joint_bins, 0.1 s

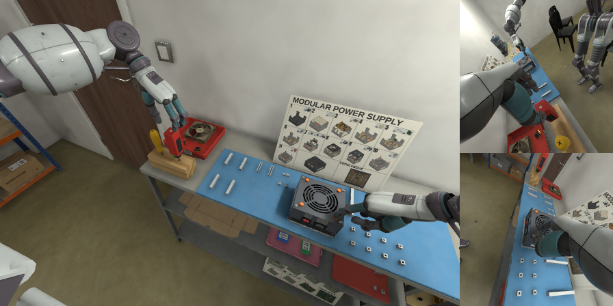R joints 82 75 -88 123 89 -46 -23, 501 -259 970, -3 -5 -100, 41 91 -6, 0, tips 44 96 117, 40 137 149, 7 50 80. L joints 93 74 -79 97 124 -83 -77, 570 410 1120, -2 -1 -100, 14 99 -1, 56, tips 22 -20 153, 30 -97 155, 6 -96 154. Torso joints 542. Base. Head 20 46. Camera 136 28 1523, 66 24 -72, 34 -94 0

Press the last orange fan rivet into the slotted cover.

128 129 128 128 128 128 127 0 128 128 128 128 128 128 128 128 128 128 128 128 128 128 128 128 120 128 128 128 128 128 128 128 128 128 128 128 128 128 128 128
